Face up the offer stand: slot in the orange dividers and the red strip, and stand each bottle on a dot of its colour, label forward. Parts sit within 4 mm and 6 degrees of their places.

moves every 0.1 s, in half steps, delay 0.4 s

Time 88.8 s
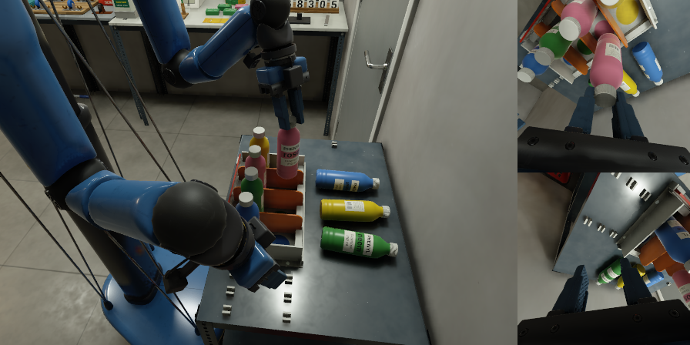C545 R503618317536590525442500582046e423597345 L515604391519594470583500555028e449595443

L498504500500510500500
L498512498500522500500
L496518498500530500500
L496520500500534500500
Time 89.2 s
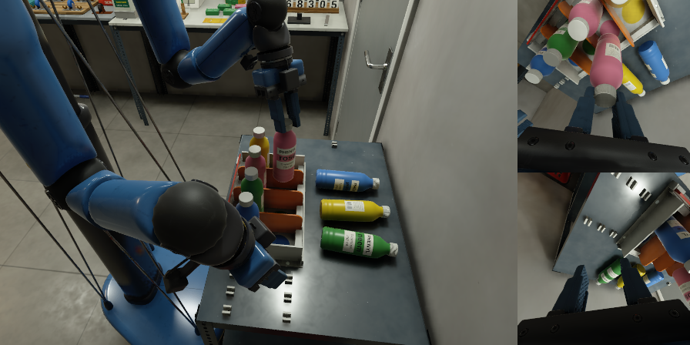C545 R503618317536590525442500582046e423597345 L515604390519594470584500554028e449595443

L498520500500534500500
L498520500502534500500
L496520500502536500500
L496520500500536500500
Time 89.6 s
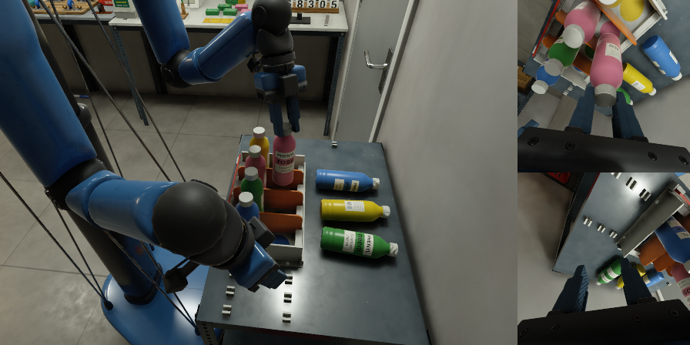C545 R503618317536590525442500582046e423597345 L514608390512594467593500536028e449595444

L496520498500534500500
L498520500500534500500
L498520500500536500500
L496520500502536500500
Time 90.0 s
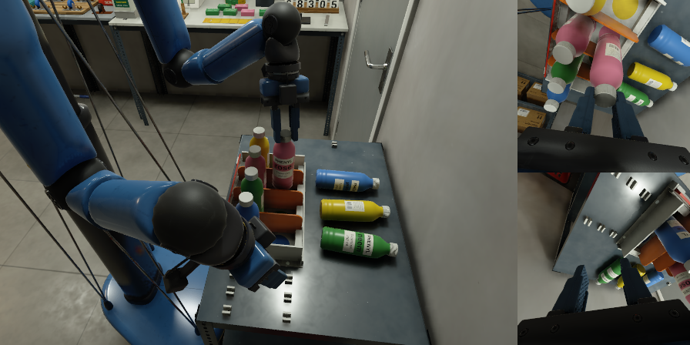C545 R503618317536590525442500582046e423597345 L514612390504594466599500513028e450595444

L496520500502532500500
L496518500500528500500
L498518502500522498500
L498518502500514498500
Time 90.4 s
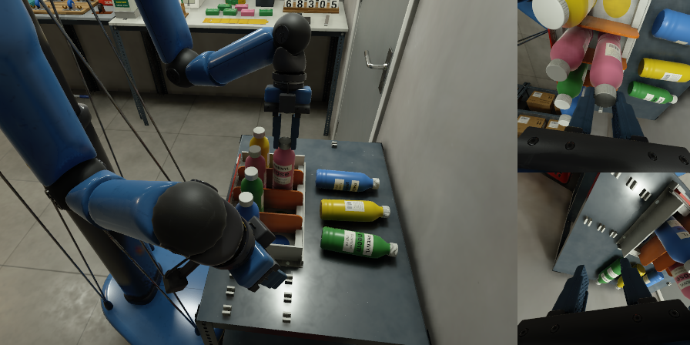C545 R503618317536590525442500582046e423597345 L513617390495594466599500485028e452595444

L498518500500506500500
L498516500500502500518
hold
L500502500
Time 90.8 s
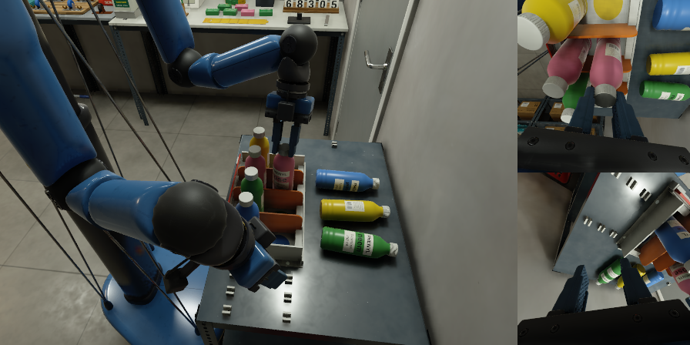C545 R503618317536590525442500582046e423597345 L513622390489594468594500467028e453594443

hold
hold
hold
hold
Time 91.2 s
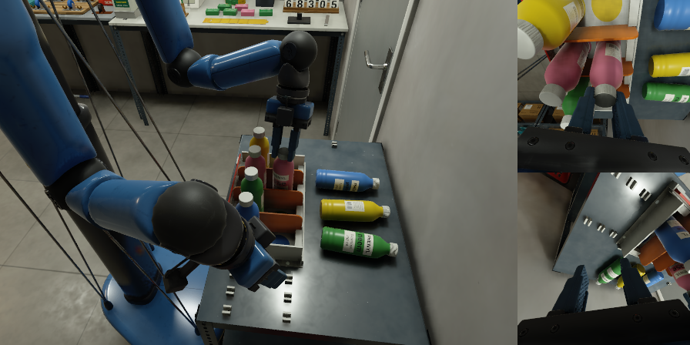C545 R503618317536590525442500582046e423597345 L513624390488594468594500465028e452594444

hold
L498500502500488500500
L500500502500476500500
L500500502500468500500
L502500502500462500500
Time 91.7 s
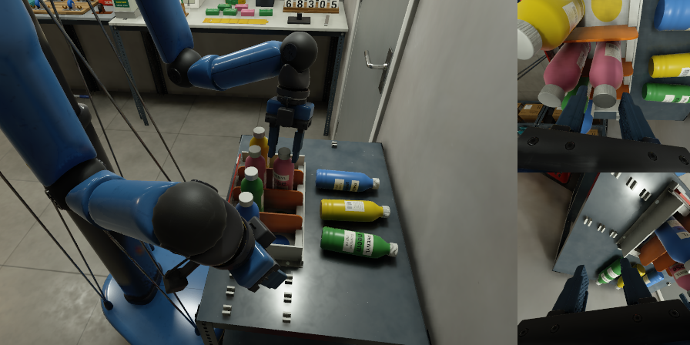C545 R503618317536590525442500582046e423597345 L513625390488594468594500465046e452594444

L502500502500462500500
L502500502500462500500
L502500502500462500500
L500500502500462500500
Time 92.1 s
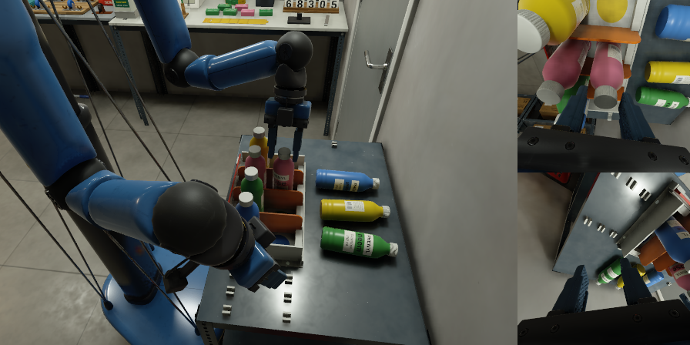C545 R503618317536590525442500582046e423597345 L513625390495594466599500484046e449595446

L502500502500460500500
L502500502498460500500
L500500504498462500500
L502500504500462500500
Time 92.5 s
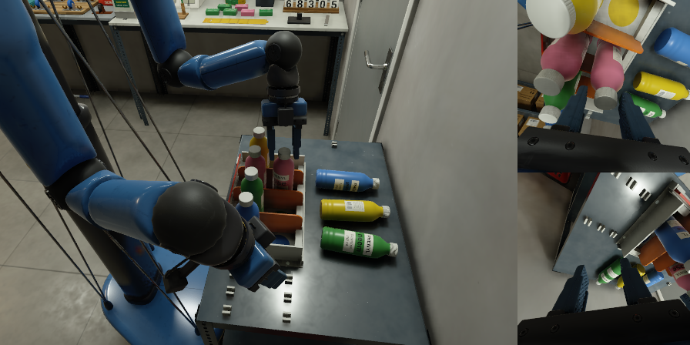C545 R503618317536590525442500582046e423597345 L513625391504594466599500513046e444596447

L502500502500462500500
L500500502500464500489
L500500502500470500500
L500500502500478500500
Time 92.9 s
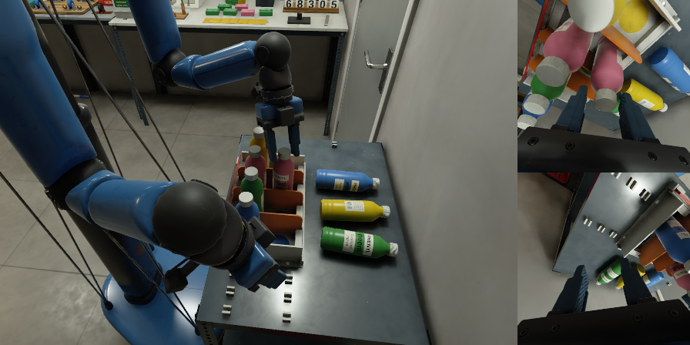C545 R503618317536590525442500582046e423597345 L514625391514594468591500542046e441597449

hold
hold
L500500500500500500500
L500500500500500500465
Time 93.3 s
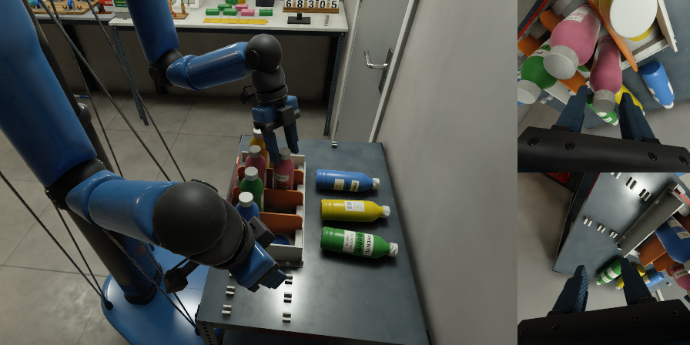C545 R503618317536590525442500582046e423597345 L514625392522594473578500563046e439597450

hold
hold
hold
hold
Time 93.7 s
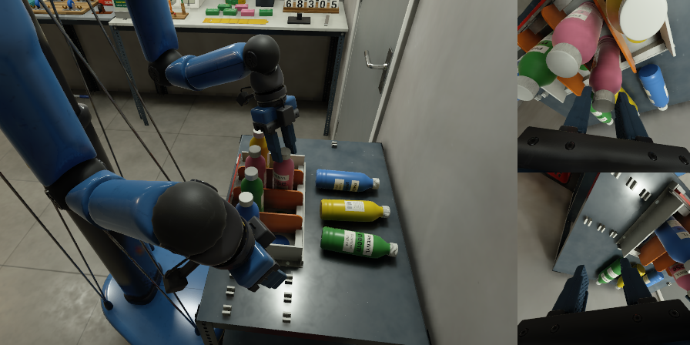C545 R503618317536590525442500582046e423597345 L514625392522594474576500565035e439597450

hold
L500496500500512500500
L500494500500524500500
L500494500500532500500
L500494498500536500500
L498496498500536500500
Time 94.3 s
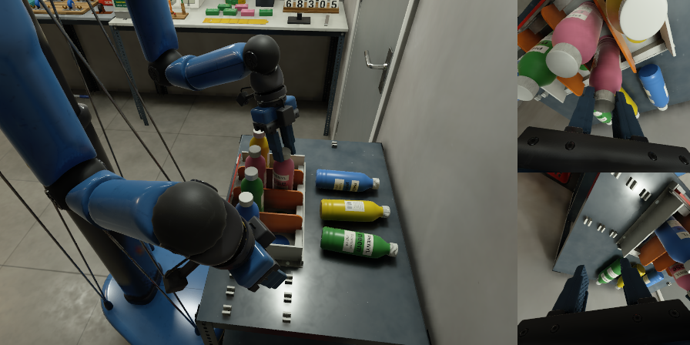C545 R503618317536590525442500582046e423597345 L514625392521594473578500562028e439597450

L498498500500536500500
L498498500500534500500
L500496500500532498500
L498498500500526498500
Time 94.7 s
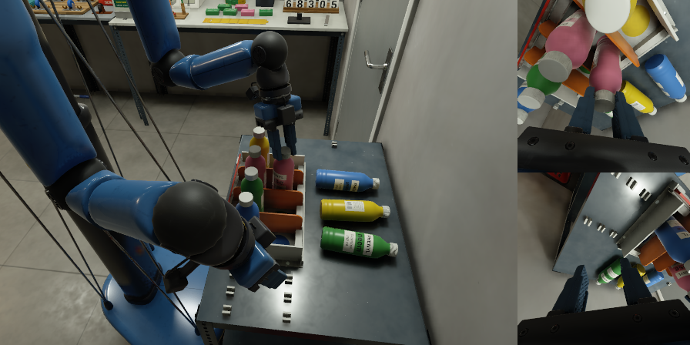C545 R503618317536590525442500582046e423597345 L514625391513594468592501540028e442596449

L498498500500522500500
L498498500500526500500
L498498500500532500500
L500498500500534500500
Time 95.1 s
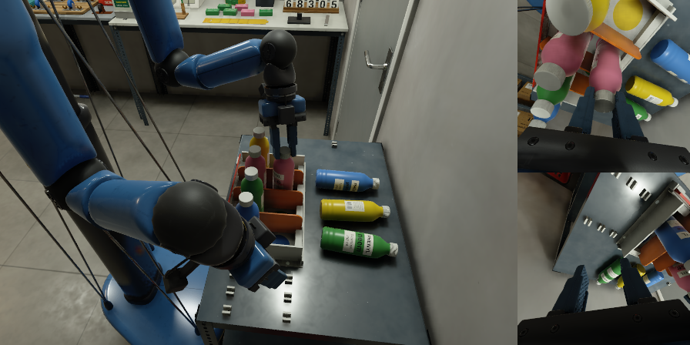C545 R503618317536590525442500582046e423597345 L514625391507594466598500519028e444596448

L500498500500536500500
L498498502500536500500
L498498502500536500500
L498502500500530500500
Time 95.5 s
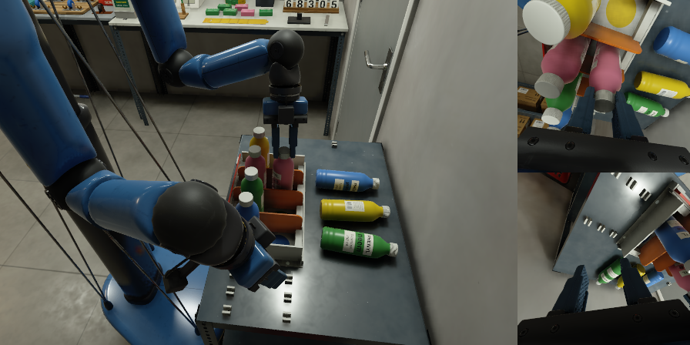C545 R503618317536590525442500582046e423597345 L514625391498594466600500494028e448596446

L500504500500520500518
L498502500500510500500
hold
hold
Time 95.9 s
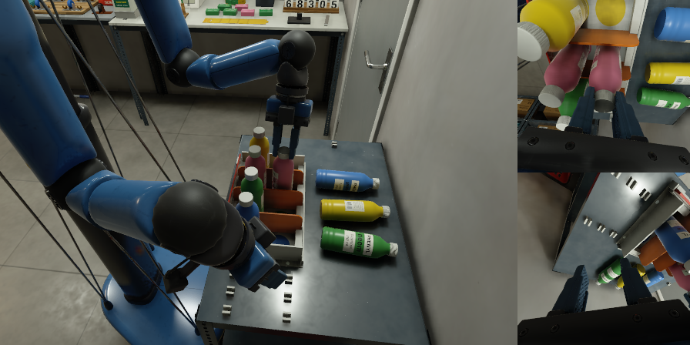C545 R503618317536590525442500582046e423597345 L513625392489594467595500469028e452595444

hold
hold
hold
hold
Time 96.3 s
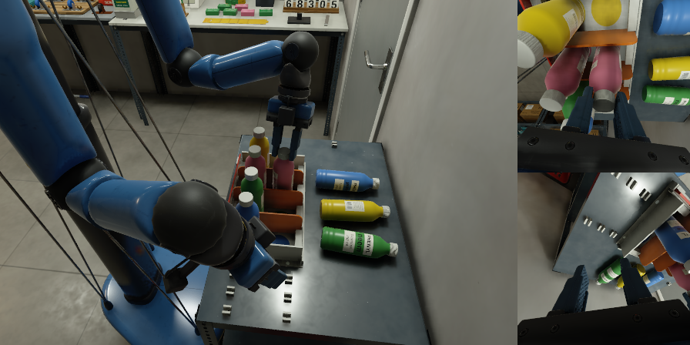C545 R503618317536590525442500582046e423597345 L513625392487594468593500464046e452594444

R524510515500510502500 L501478510498488500500
R550520532498522502500 L503460524496476500500
R568528544498530502500 L506464548494468501500
R577532551498534504500 L506478572494464503500
R579532553498536504500 L509490590494464501500
R581532551498536502500 L509498596494464501500
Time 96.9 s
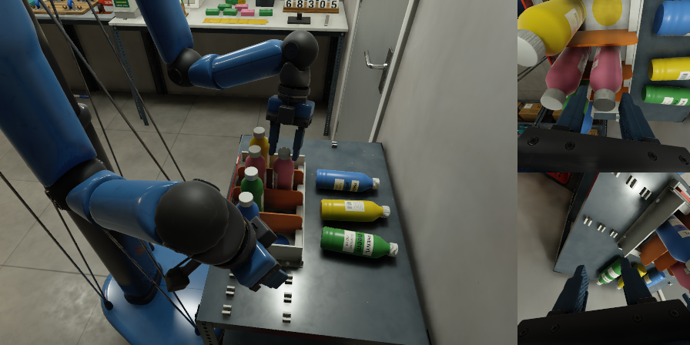C545 R507620319536590523447500584046e423597345 L514622393490594466596500470046e451595445

R581532551498536502500 L510502598494462501500
R579532551498536502500 L510502598494462499500
R579532551500536504500 L508502600496462498500
R579532551500536504500 L510502600496462498500
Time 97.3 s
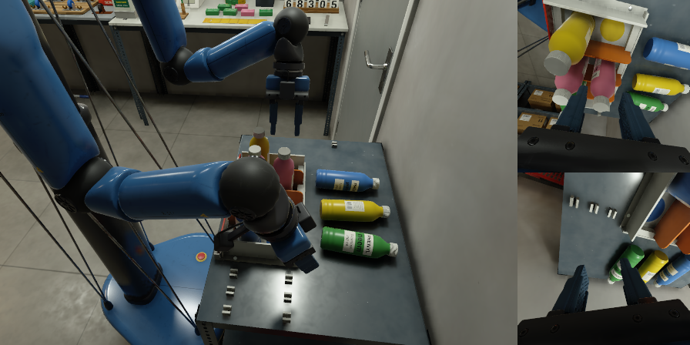C545 R521626328537592514466500594046e427597345 L515618407497592461600500493046e446596450

R579532551500536504500 L512502599496464498500
R574532550500534502500 L510502600496464498500
R559524541500526502500 L510502602496462498500
R542516529500518502500 L510502598496464496500
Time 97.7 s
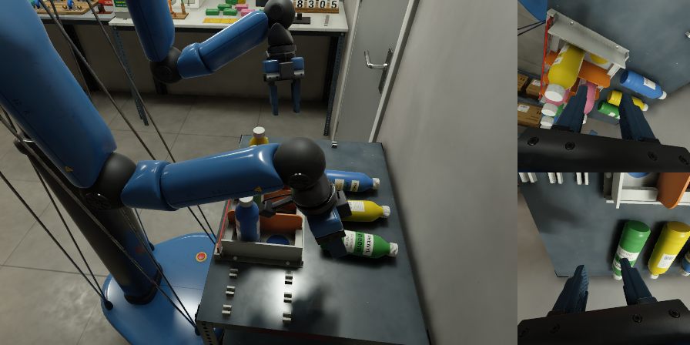C545 R540634341536593501496500600046e443594346 L517618431511590457597500526046e436597454

R522506514500510500500 L507500580498470496500
L505500556500480498500
L503500528500490500500
L501500508
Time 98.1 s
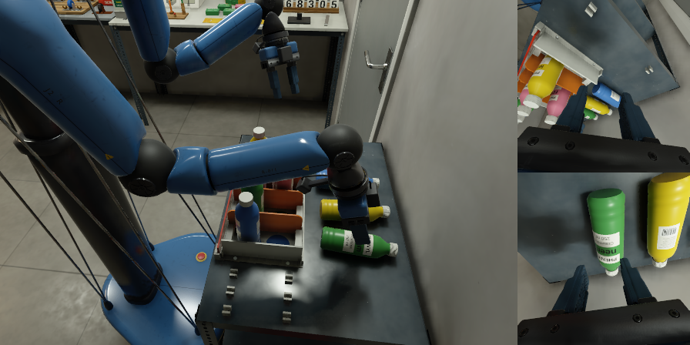C545 R555641351534594493518500598046e457590349 L519618453524588458586501552046e434597454

hold
hold
R526518495
R551536488
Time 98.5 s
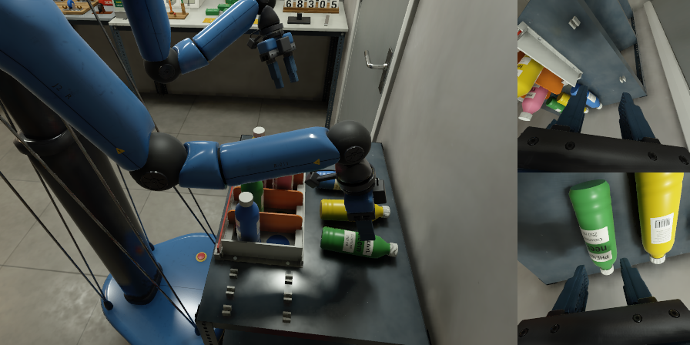C545 R557641352533594492521500598046e457589350 L520619463531587461578501562046e435597455

R563544485
R565546486500502500500
R553544490
R535538492500500500497
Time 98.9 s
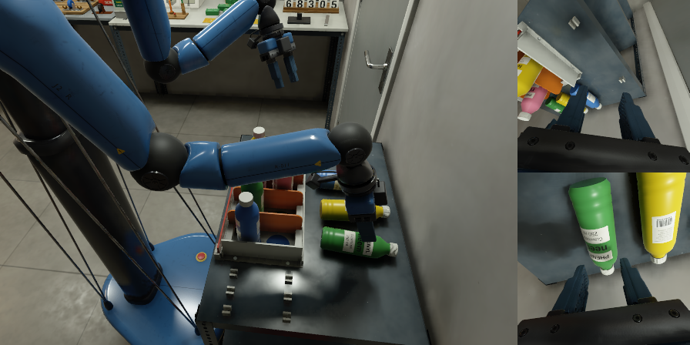C545 R560644351534594492521500598046e463587349 L520619464531587461578500562046e435597455

R519534494
R510530497
R504518500
hold
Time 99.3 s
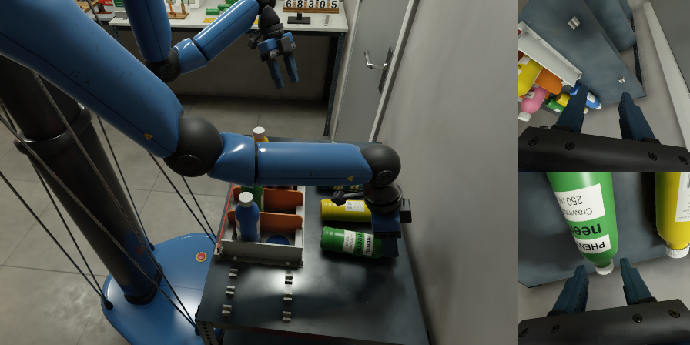C545 R573654348533594492522501598046e477578349 L520619463531587461578500562046e435597455

R500500500500500500497
hold
R500500500500500500497
hold
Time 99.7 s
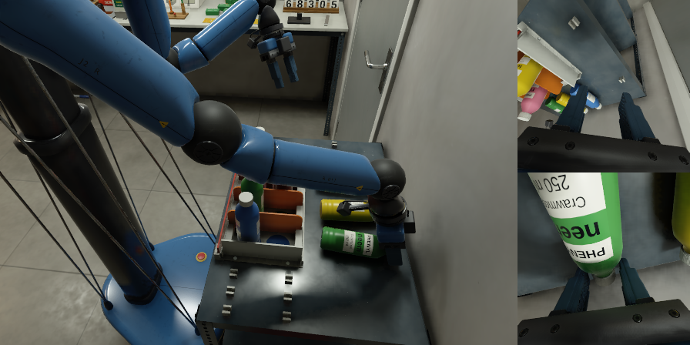C545 R575659347533594492522500598043e481574349 L520619463531587461578500562046e435597455

R500498500500500500497
hold
R500500500500500500497
hold
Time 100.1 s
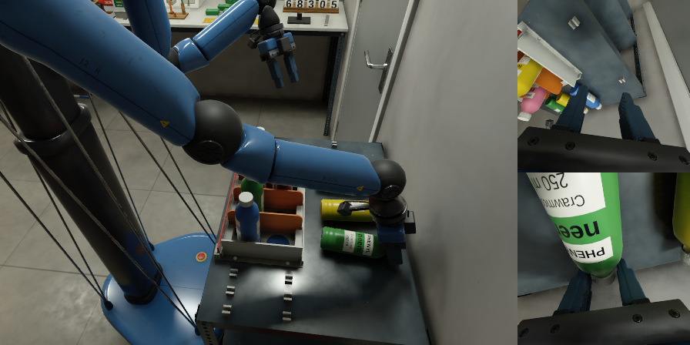C545 R575659347533594492522500598037e481574349 L520619463531587461578500562046e435597455

R500500500500500500497
hold
R498498500500500500497
hold
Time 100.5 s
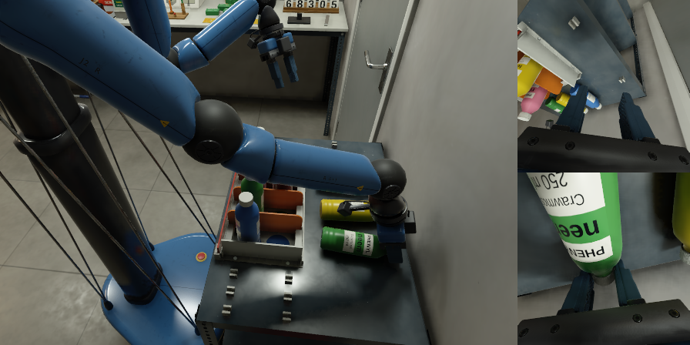C545 R575659347533594492522500598031e482574349 L520619463531587461578500562046e435597455

hold
hold
hold
hold
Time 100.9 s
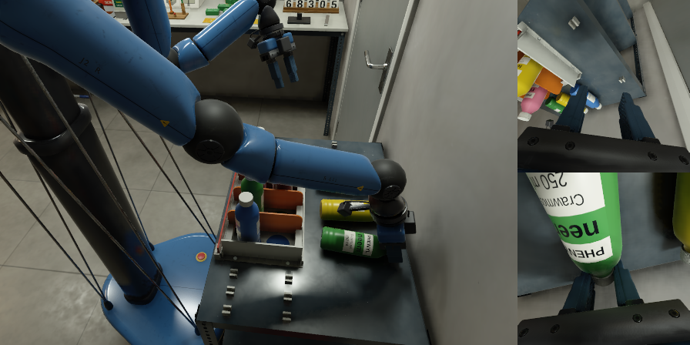C545 R575659347533594492522501598029e481574349 L520619463531587461578500562046e435597455

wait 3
R492470503502500504500
R484440504503500510500
R478426505504500514500
R471424507504500518500
R461422509505500522500
R451428512505500526500
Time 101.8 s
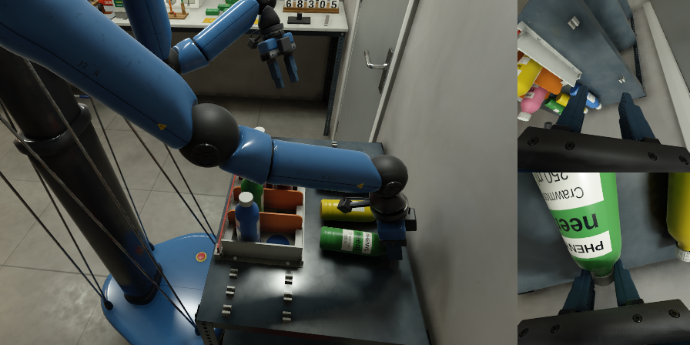C545 R573653348530595493522500598029e478577349 L520619463531587461578500562046e435597455

R441438513505500528500
R435444516506500530500
R441456515505500526500
R455472509504500520497
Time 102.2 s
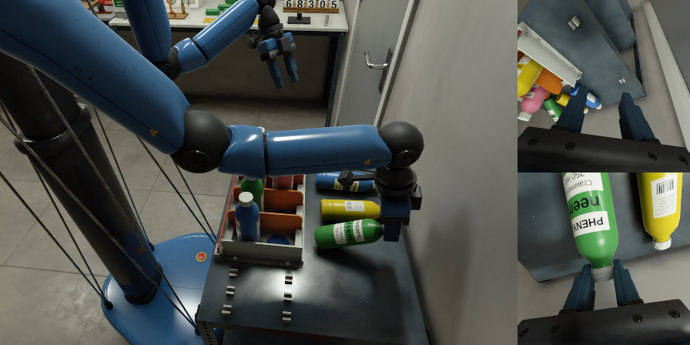C545 R565637350515599497522500598028e476578349 L520619463531587461578500562046e435597455

R474486505
hold
hold
R500498500500500502500
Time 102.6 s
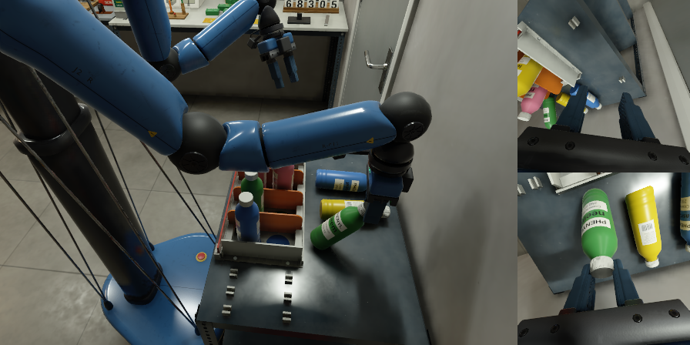C545 R553628352498600500522500598028e475579349 L520619463531587461578500562046e435597455

hold
hold
R498498500500500500490
R498498500500500500490
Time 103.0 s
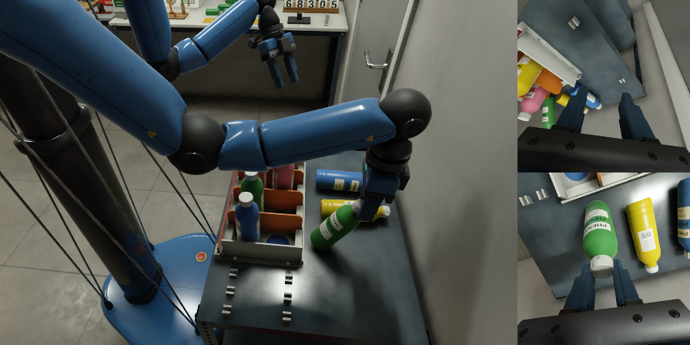C545 R552628353496600500522500598028e475579349 L520619463531587461578500562046e435597455

R498498500500500502490
R498494500500500500500
R488474503499502488500
R475450507495502476500
R461434509493504471500
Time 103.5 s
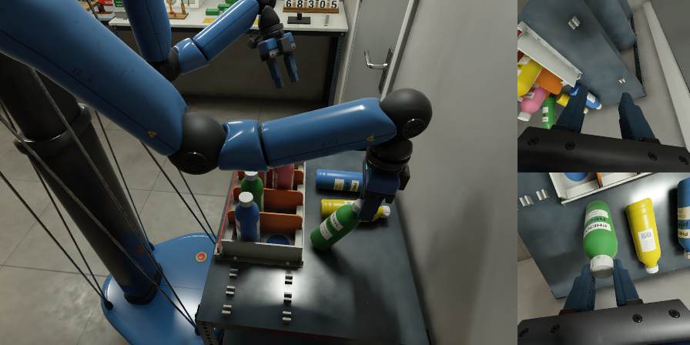C545 R552628353496600500522500598028e475579349 L520619463531587461578500562046e435597455

R455424509490506467500
R455422511490506465500
R451426514492504467500
R437448532495500474500
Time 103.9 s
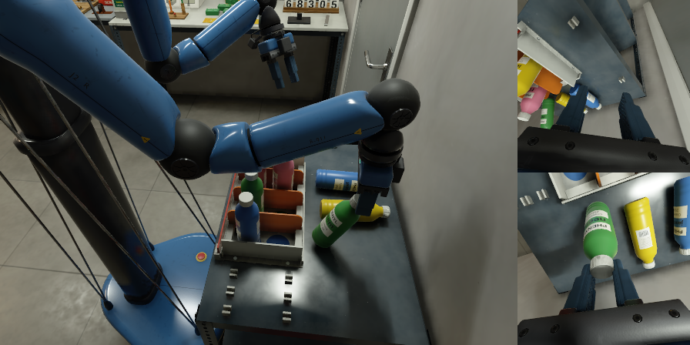C545 R549621353508600498523500597028e465586350 L521619463530587461578501562046e435597455

R422472552496496486500
R415490562497492494500
R415500562500492498500
R430502553500494502500
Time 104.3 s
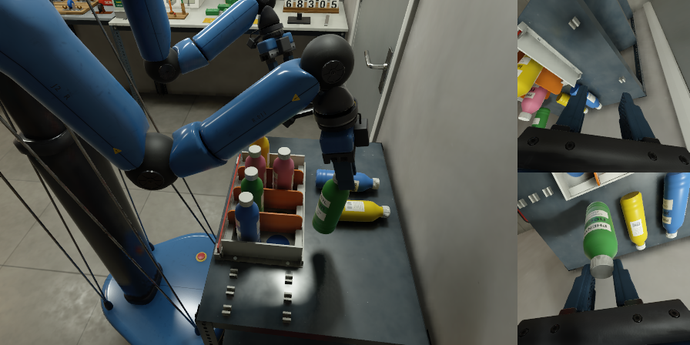C545 R538605357533594491527500596028e449592352 L520619463531587461578500562046e435597455

R450502538500494502500
R474500521
hold
hold
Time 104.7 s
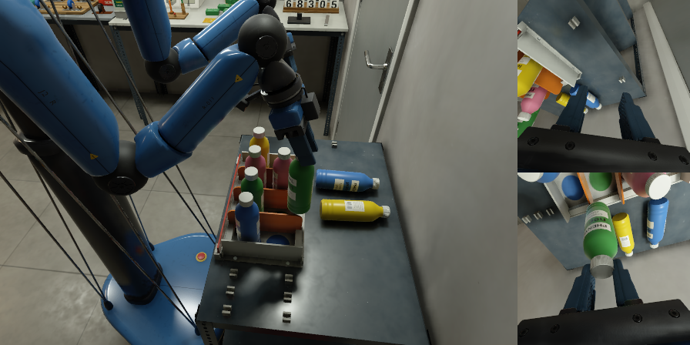C545 R519603369538592491522500598028e435596352 L520619464531587461578500562046e435597455

hold
hold
R498498500
hold
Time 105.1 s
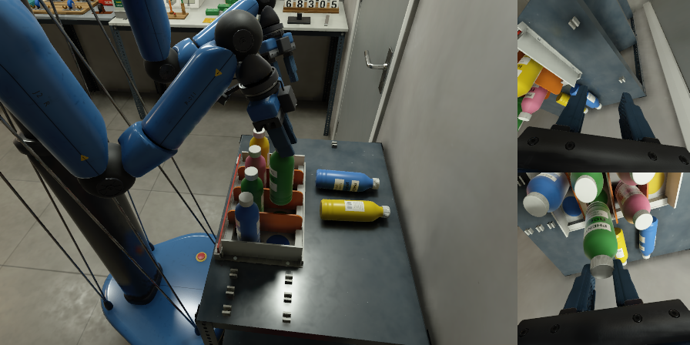C545 R515604373538592492520501598028e433596352 L520619463531587461578500562046e435597455

R498500500
hold
hold
hold
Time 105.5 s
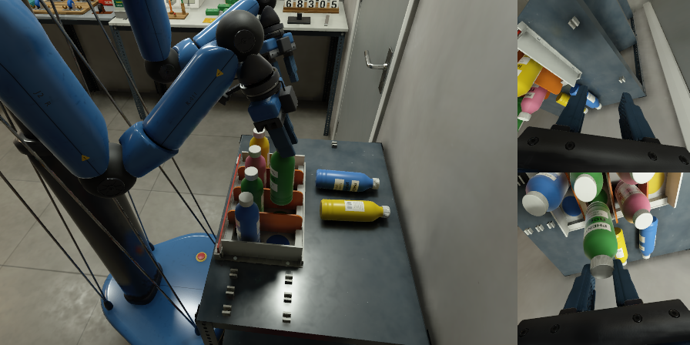C545 R515604373538592492520501598028e433596352 L520619463531587461578500562046e435597455

R498522500500508500500
R500548500502516500500
R498562498502518500500
R498562496500518500500
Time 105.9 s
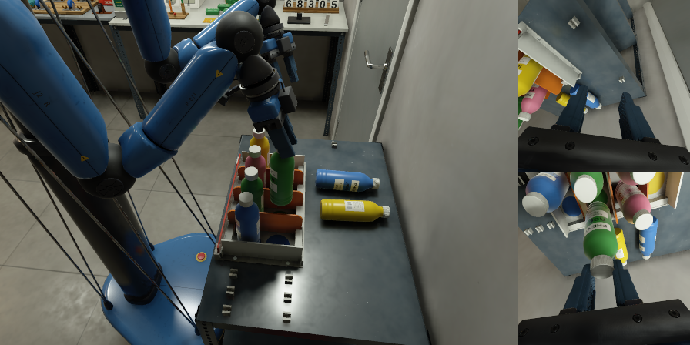C545 R515604373538592492520501598028e433596352 L520619463531587461578500562046e435597455

R498548498500514502500
R500530500502508502500
R498520500500504500500
R498518500500502500500
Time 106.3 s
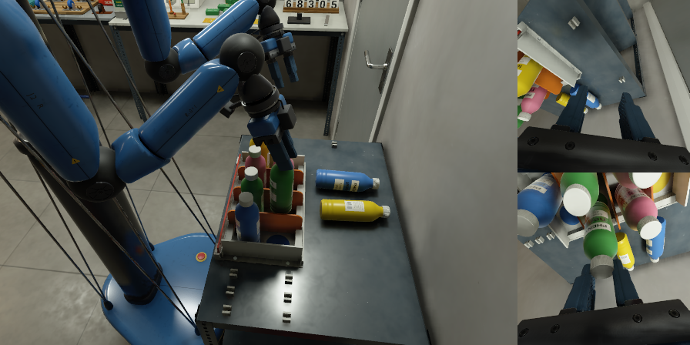C545 R515616373537592488532500595028e428597350 L520619463531587461578500562046e435597455

R498516500
R500514498500500500518
hold
R500500500
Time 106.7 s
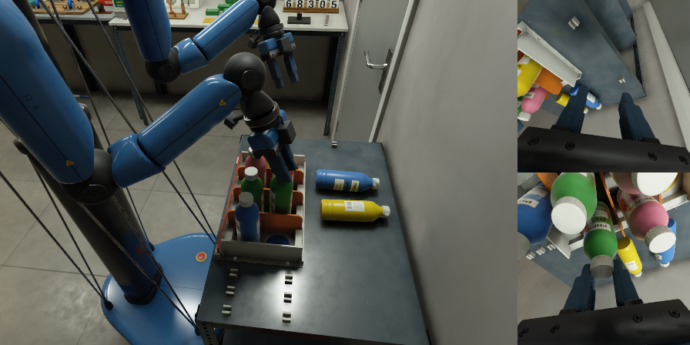C545 R515623373535593487536500593028e426597349 L520619463531587461578500562046e435597455

hold
hold
hold
hold
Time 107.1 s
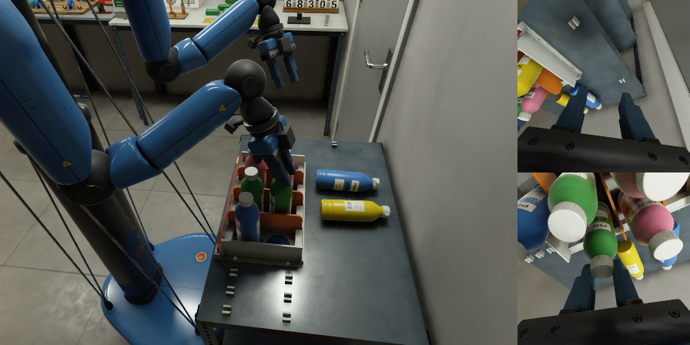C545 R515624373536593487537499593039e425597349 L520619463531587461578500562046e435597455

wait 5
R518482500500494500500
R536470502500486498500
R559492505500484498500
R577524505498484500500
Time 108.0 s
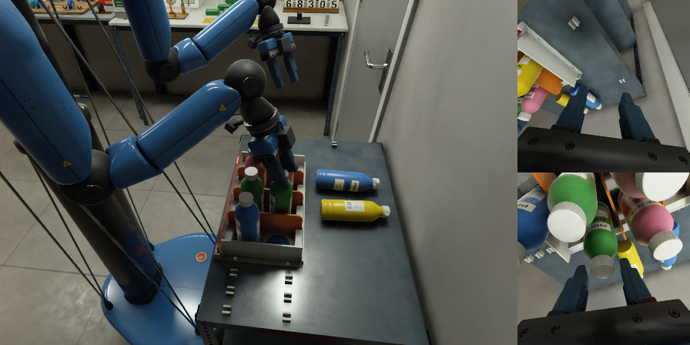C545 R515624373535593487536500593046e425597349 L520619463531587461578500562046e435597455

R585540504498484498500
R585544506500486498500
R583544506500486498500
R583542504500486498500
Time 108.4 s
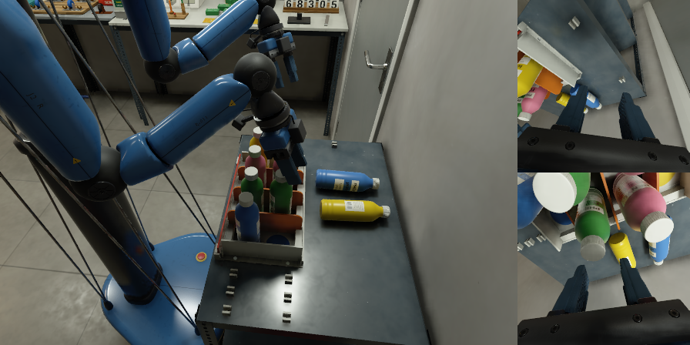C545 R524622373537592490527500596046e435596352 L520619463531587461578500562046e435597455

R581542505500486498500
R577540505500486498500
R561532505500488498500
R541522503502492498500
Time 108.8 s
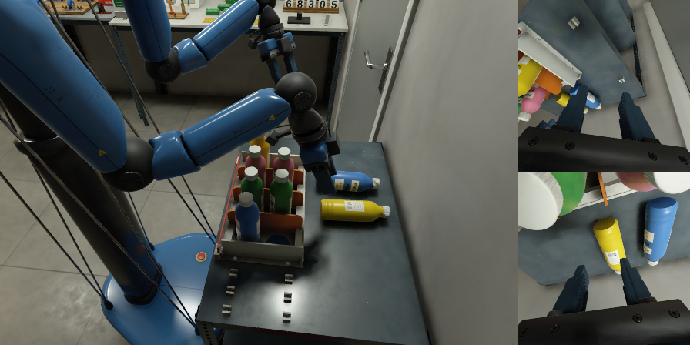C545 R543632374539592493517501599046e447593355 L520619463531587461578500562046e435597455

R520512502
R506502501500498498500
hold
hold
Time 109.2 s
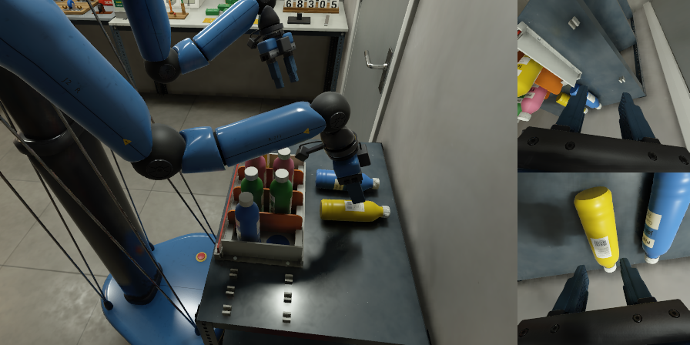C545 R558640375540592497507500600046e458588357 L520619463531587461578500562046e435597455

R524516499
R550536496
R564544496
R566546496
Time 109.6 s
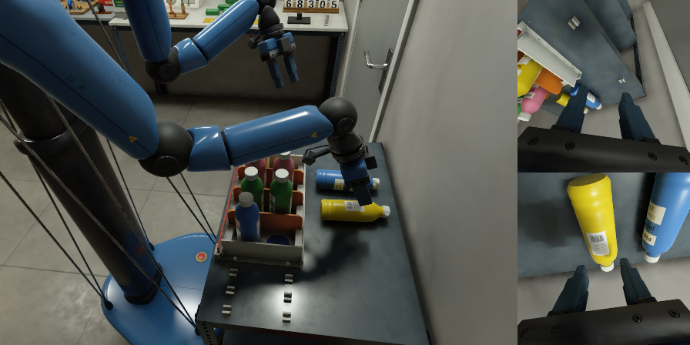C545 R560641376541591497506500600046e459588357 L520619463531587461578500562046e435597455

R552542496
R532538498500500500497
R518534498
R510530499
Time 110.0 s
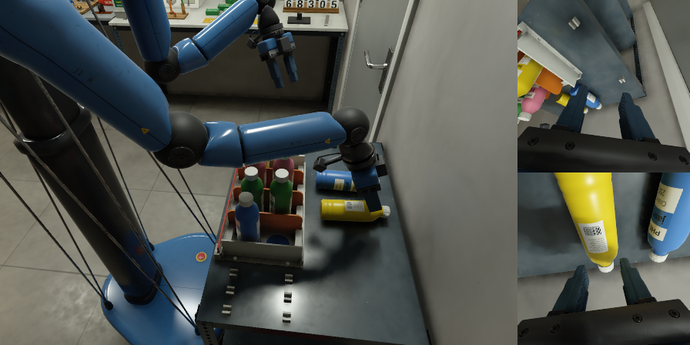C545 R571649375540591497506500600046e472580359 L520619463531587461578500562046e435597455

R504518500
R502506500500500500497
hold
R500498500500500500497
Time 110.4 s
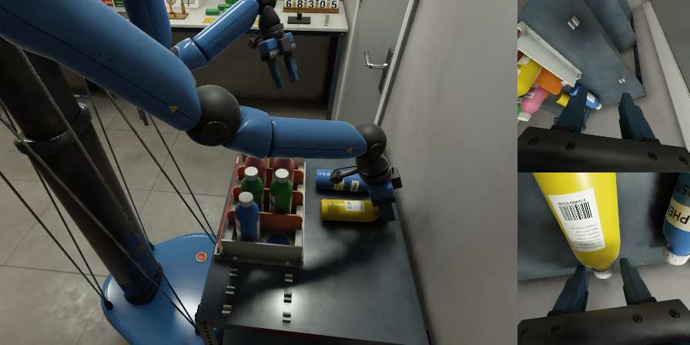C545 R577657374540592497506500600046e483571360 L520619463531587461578500562046e435597455

hold
R498500500500500500497
hold
R500500500500500500497
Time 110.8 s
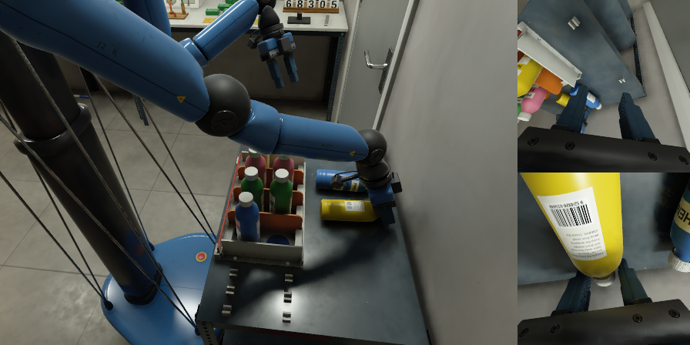C545 R578659374540591497506500600037e484570361 L520619463531587461578500562046e435597455

hold
R500498500500500500497
hold
R498500500500500500497
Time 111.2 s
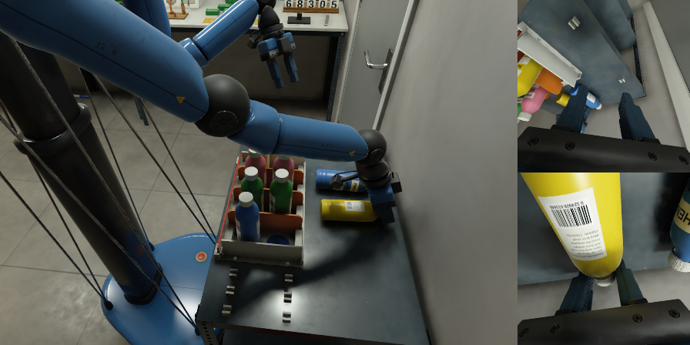C545 R578659374540591497506500600031e484570361 L520619463531587461578500562046e435597455

hold
hold
hold
R492470501501500508500
